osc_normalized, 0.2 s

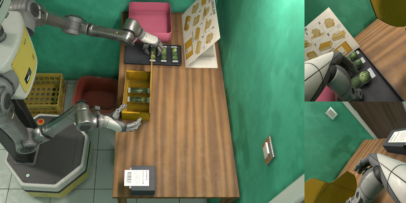R 591 -104 992, 60 77 -22, 72 -64 -26, 79, tips 11 3 134, 25 98 136, 7 98 136, -12 99 131. L 678 400 830, 10 -1 -99, -99 1 -10, 41, tips 14 -22 134, 25 -79 136, 6 -80 135, -11 -80 131. Base. Camera 668 -899 2418, 1 52 -85, 100 4 4

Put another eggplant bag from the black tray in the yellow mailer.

[0.000, 0.000, 0.000, 0.000, 0.000, 0.000, -0.53, 0.000, 0.000, 0.000, 0.000, 0.000, 0.000, 0.000, 0.000, 0.000, 0.000, 0.000, 0.000, -0.001, 0.001, -0.008, 0.000, 0.000, 0.000, 0.20, 0.000, 0.000, 0.000, 0.000, 0.000, 0.000, 0.000, 0.000, 0.000, 0.000, 0.000, 0.000, 0.000, 0.000, 0.000]
